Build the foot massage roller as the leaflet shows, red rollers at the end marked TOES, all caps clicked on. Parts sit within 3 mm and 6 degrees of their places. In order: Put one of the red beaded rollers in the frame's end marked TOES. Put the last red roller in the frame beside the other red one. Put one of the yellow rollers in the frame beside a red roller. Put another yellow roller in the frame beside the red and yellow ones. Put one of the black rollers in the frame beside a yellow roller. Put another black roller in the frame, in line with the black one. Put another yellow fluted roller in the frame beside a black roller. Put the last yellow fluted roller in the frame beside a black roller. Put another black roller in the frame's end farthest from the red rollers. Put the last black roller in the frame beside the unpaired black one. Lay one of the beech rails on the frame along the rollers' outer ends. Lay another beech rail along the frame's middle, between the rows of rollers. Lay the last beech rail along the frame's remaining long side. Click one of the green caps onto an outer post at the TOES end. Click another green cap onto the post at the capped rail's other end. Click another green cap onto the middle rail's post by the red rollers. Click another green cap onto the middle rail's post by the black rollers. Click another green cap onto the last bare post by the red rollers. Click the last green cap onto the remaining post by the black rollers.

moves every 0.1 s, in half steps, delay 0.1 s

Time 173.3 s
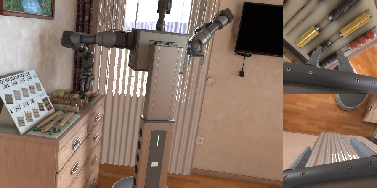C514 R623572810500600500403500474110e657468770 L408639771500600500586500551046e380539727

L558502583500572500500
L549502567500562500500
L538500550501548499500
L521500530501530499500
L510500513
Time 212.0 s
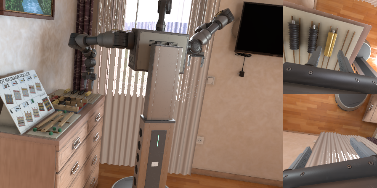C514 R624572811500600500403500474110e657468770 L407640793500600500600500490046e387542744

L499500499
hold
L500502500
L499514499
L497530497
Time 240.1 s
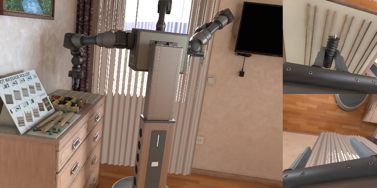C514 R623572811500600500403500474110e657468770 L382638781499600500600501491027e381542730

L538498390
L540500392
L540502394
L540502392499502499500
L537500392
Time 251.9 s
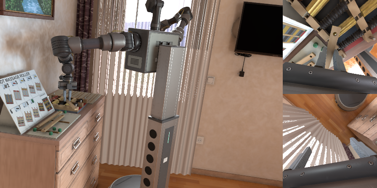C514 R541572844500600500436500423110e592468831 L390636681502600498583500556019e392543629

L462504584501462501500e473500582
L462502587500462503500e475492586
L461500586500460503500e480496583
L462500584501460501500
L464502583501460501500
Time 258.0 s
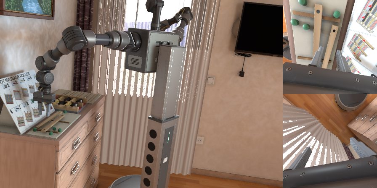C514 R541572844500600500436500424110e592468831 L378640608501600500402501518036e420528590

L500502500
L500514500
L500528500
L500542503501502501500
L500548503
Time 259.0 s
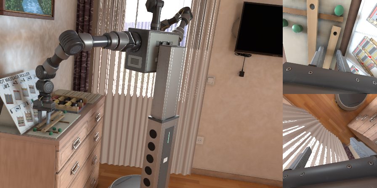C514 R541572844500600500436500424110e592468831 L378652608500600500402500519036e415533594

L500498500500500500464
hold
hold
hold
L500498500
L500482500
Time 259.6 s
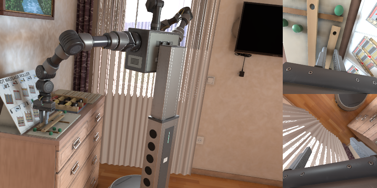C514 R541572844500600500436500424110e592468831 L378652608500600500402500519019e415533594

L501462501500502500500
L503440506500514500500
L504430518500528500500
L509442547500536500500
L515462575500538500500
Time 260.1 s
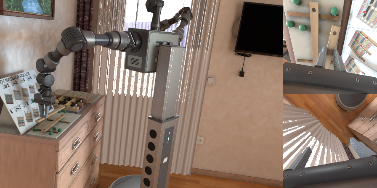C514 R541572844500600500436500424110e592468831 L379641609500600500404500528019e419528590

L517482592499538499500
L517492598500536497500
L517498598501538499500
L519500594500538500500
L521500594500538500500
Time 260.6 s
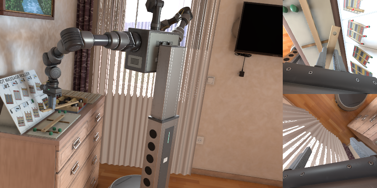C514 R541572844500600500436500424110e592468831 L383636632500600500419500559019e415530594

L520500595500538500500
L517500595501536499500e457528550
L513500596501536499500e454524559
L509500598500538500500
L504502596500538500500
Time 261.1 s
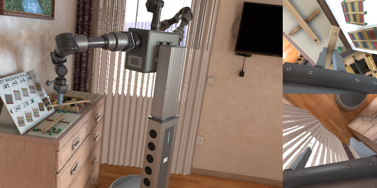C514 R541572844500600500436500423110e592468831 L387636656500600500443500582019e405537605

L494502598500538500500
L485502599500536500500
L472502600500536500500
L460504600500534500500
L449504597500534500500e463500603
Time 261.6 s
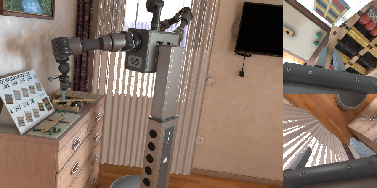C514 R541572844500600500436500424110e592468831 L384636681500600500474500596019e393545626

L439504593500534500500e469492600
L430502583501534501500e476496596
L433504571501530501500e485500585
L443502553501524501500
L460502536501516501500
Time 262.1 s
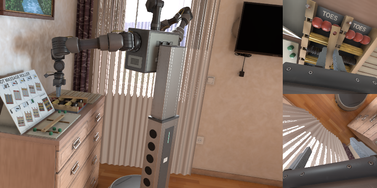C514 R541572844500600500436500424110e592468831 L369637704501600500503500600019e386545651

L479502518500510500500
hold
hold
hold
hold
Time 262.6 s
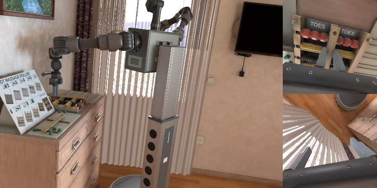C514 R541572844500600500436500423110e592468831 L363638709501600500511500599019e386545658

L499504499500500503500
L499508499
L499516499500500503500
L501520499
L501522499
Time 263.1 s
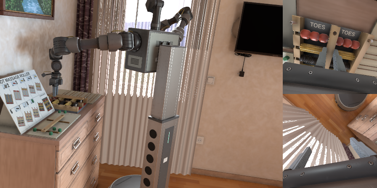C514 R541572844500600500436500424110e592468831 L363639708499600500511500599019e386546658

L500522500
L500514500
hold
hold
hold
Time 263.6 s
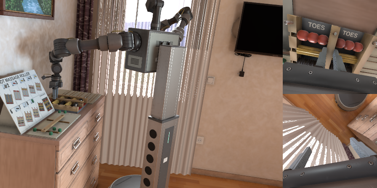C514 R541572844500600500436500424110e592468831 L363644708499600500511500599019e386548658

L501500499500500500510
L501500499500500500509
hold
L500500500
L500490500
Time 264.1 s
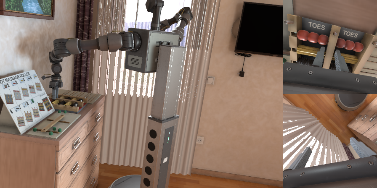C514 R541572844500600500436500424110e592468831 L363644708499600500511500599028e386548658

L500470500
L510462482500492500500
L529472447500478500500
L545486417500468500497
L552494402501464499500
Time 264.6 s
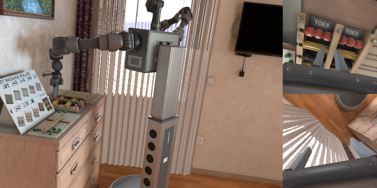C514 R541572845500600500436500423110e592468831 L366638704498600500505500600028e386545652

L552498396501464499500
L547502393500462497500
L538502393499462499500
L533502396499462499500
L527502399501462499500
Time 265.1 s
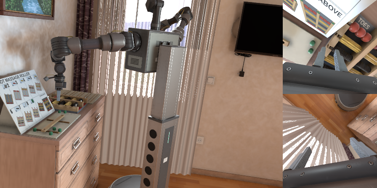C514 R541572844500600500436500423110e592468831 L378637678499600500472500596025e394543625

L521504401501462499500
L517504405500462500500
L515504404500460500500
L513502407500460500500
L511502405500460500500
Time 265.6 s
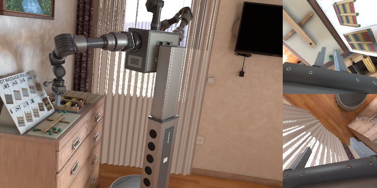C514 R541572844500600500436500424110e592468831 L383638652499600500441499581025e405537605

L511502405501460499500
L511502405501462499500
L510504404500462500500
L510504404500460500500
L510502407500460500500e541478465
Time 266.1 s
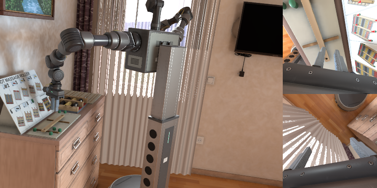C514 R541572844500600500436500424110e592468831 L386639626499600500415499552025e419528590

L510502407500460500500e541482465
L510502407500462500500
L510502410500464500500
L510504421500468500500
L506502441500474500500
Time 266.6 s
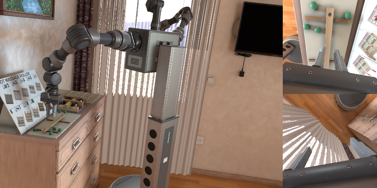C514 R541572844500600500436500424110e592468831 L389640602500600500402500520025e428524584

L503500463500484500500
hold
L500500497
hold
hold
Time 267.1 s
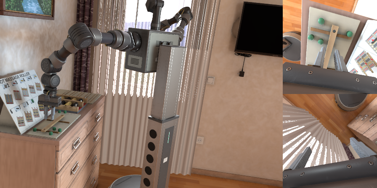C514 R541572844500600500436500424110e592468831 L390640595500600500401500511025e429523583

L500514500
L499528501
L497542503
L499548501
L499542501
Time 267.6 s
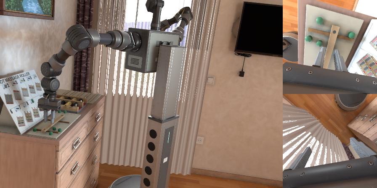C514 R541572844500600500436500423110e592468831 L389647596500600500401500511025e426526585

L500530500500502500500
L500514500
hold
hold
L500500500500500500475
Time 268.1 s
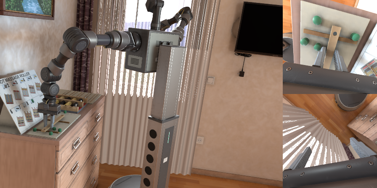C514 R541572844500600500436500424110e592468831 L389652596500600500401500512025e422529588

hold
hold
hold
L500496500
L500480500500498500500
L500458503500496500500
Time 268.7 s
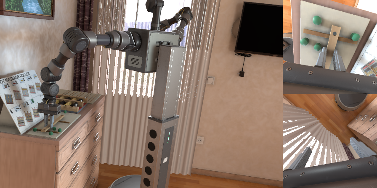C514 R541572844500600500436500424110e592468831 L389651596500600500401500511019e423528588

L505434514500492500500
L511420531500484500500
L519438565500480500500
L524470594499480499500
L523492612500480497500e477522514
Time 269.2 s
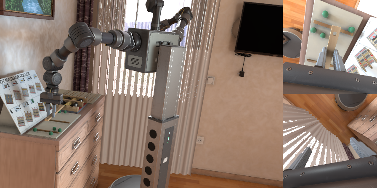C514 R541572844500600500436500424110e592468831 L392636605499600499400499500019e429523584

L517500615501478499500
L511502598501472499500
L509502578500466500500
L505502565501462501500
L502502559503460500500
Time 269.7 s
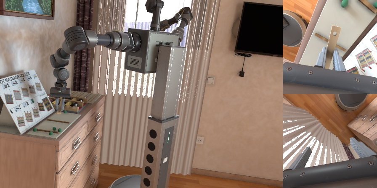C514 R541572844500600500436500423110e592468830 L395636628500600499402500478019e422528588

L502502557501460499500
L501502558500460500500
L501502558500460500500
L501502558500460500500
L499502557500460500500
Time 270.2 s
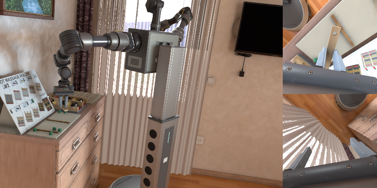C514 R541572844500600500436500423110e592468830 L395637643500600500416500445019e413533596

L499502557500460500500
L499502557501460499500e465512542
L499502559500460500500
L498502558500460500500
L501502558500460500500
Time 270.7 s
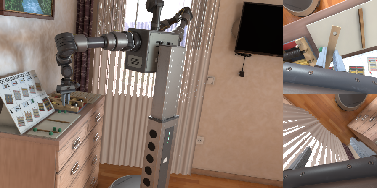C514 R541572844500600500436500424110e592468831 L395637659500600499444500417019e403538609

L499500557501460501500
L499502557501460501500
L499502554500460500500
L501502552500464500500
L499500542500472500500
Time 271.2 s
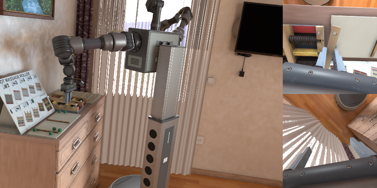C514 R541572844500600500436500424110e592468831 L395638672500600500473500404019e397542618

L501500530500480500500
L501500516500488500500
hold
hold
hold
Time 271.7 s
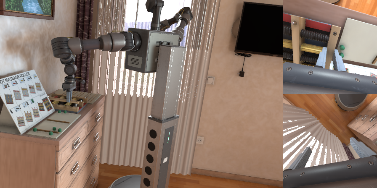C514 R541572844500600500436500423110e592468831 L395638679500600499489499401019e394544624

hold
L499504499
L497512497500502500500
L497520497
L499524499
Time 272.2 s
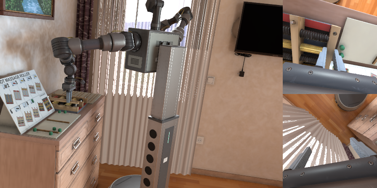C514 R541572844500600500436500424110e592468831 L395640679500600499488499401019e394545624

L500526500
L501524499
L501516499
hold
hold
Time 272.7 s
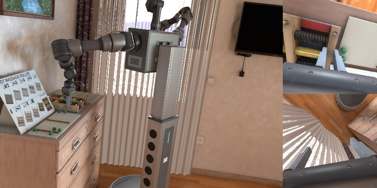C514 R541572844500600500436500424110e592468831 L395645679500600500488500401019e394547625

L500500500500500500510
L500500500500500500509
hold
hold
L500498500
L500484500
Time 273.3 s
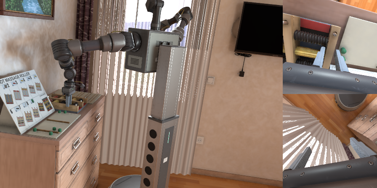C514 R541572844500600500436500424110e592468831 L395645679500600500488500401028e394547625

L500470497500502500506
L497466486500512500500
L495474472500522500500
L494490456500528500500
L491504450500528500500
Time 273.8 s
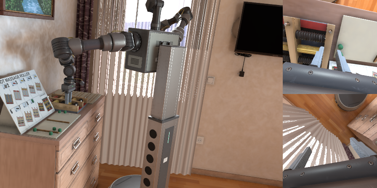C514 R541572844500600500436500423110e592468831 L394639676500600500480500402034e396544621

L492510455500522500500
L495508469500516500500
L497502486
L499500496
hold
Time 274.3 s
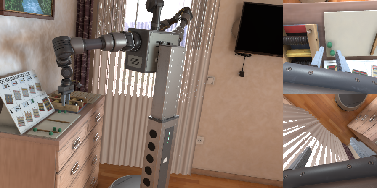C514 R541572844500600500436500424110e592468831 L393640667500600500464500407034e399542614

hold
hold
L500514500501502499500
L499532501
L500548500
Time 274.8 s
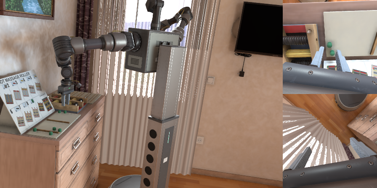C514 R541572844500600500436500424110e592468831 L392641667500600500464500407034e399542614

L500554503501500501500e494520517
L501546501e494512514
L500532500e497510508
L500516500
hold
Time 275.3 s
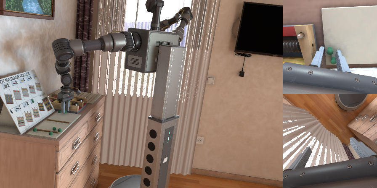C514 R541572844500600500436500423110e592468831 L392653667500600501463501407034e398547618

hold
L500500500500500500466
hold
hold
hold
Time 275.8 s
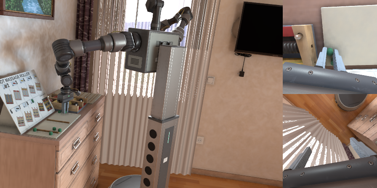C514 R541572844500600500436500424110e592468831 L392653667500600501463501407018e398547618

L501496499
L501478499
L499456501
L494430508
L490414518
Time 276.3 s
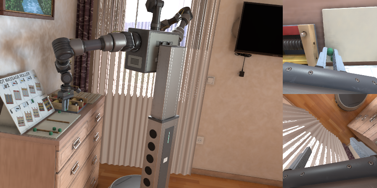C514 R541572844500600500436500424110e592468831 L392647667500600501463501407017e399545616

L474426551
L455452580
L442476601
L439488607e458506603
L442494604e463504606
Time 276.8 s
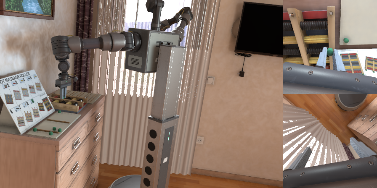C514 R541572844500600500436500424110e592468831 L382634684501600501463501407017e393542626

L442496601e470504607
L443496602
L442498604
L442500604
L441500602
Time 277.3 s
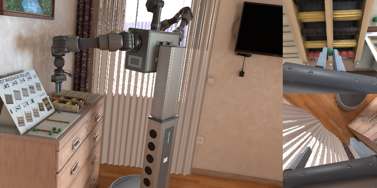C514 R541572844500600500436500423110e592468831 L367633711501600501463501407017e386543654

L442500601e505496626
L446500594e512484630
L457498576e517486615
L468498553
L484500527
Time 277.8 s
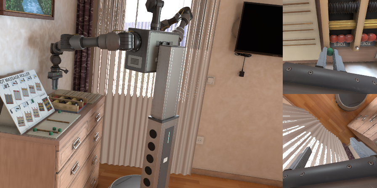C514 R541572844500600500436500424110e592468831 L354633734501600500463501407017e388542686

L493502507
hold
hold
hold
L501506501
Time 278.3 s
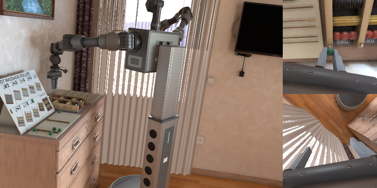C514 R541572844500600500436500423110e592468831 L353633736500600501463501407017e389542692

L500516500
L501526499
L500532497
L499534499
L499532499
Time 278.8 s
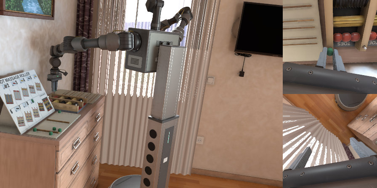C514 R541572844500600500436500424110e592468831 L353639736500600501463501407017e391546694

L501528501
L500524500
L500518500
L500516500
L500506500500500500500
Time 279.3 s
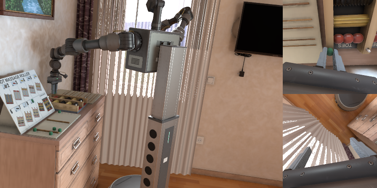C514 R542572844500600500436500423110e592468831 L353642736499600501463501407017e392549696

L500496500
L500492500
hold
hold
L500492500500500500511
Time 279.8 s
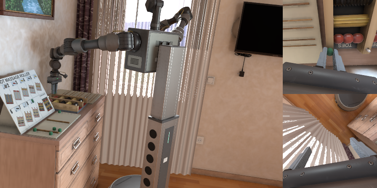C514 R541572844500600500436500424110e592468831 L353642736500600501463501407017e391548694

hold
hold
hold
L501496499
L501484499
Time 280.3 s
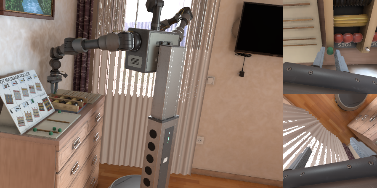C514 R541572844500600500436500424110e592468831 L353641736500600501463501407028e391548694

L503468494500502500506
L515466466500514500500
L529478433500524500500
L539488406500532500500e472478377
L544496396500534500500
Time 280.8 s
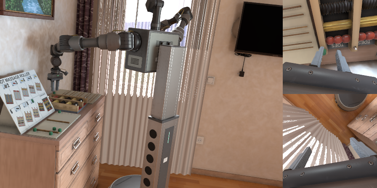C514 R541572844500600500436500423110e592468831 L358635725499600500450500413034e386542675

L545500395500534497500
L545502397500534497500
L547500399499534499500
L548500397499534499500
L547500396499534499500e520486397
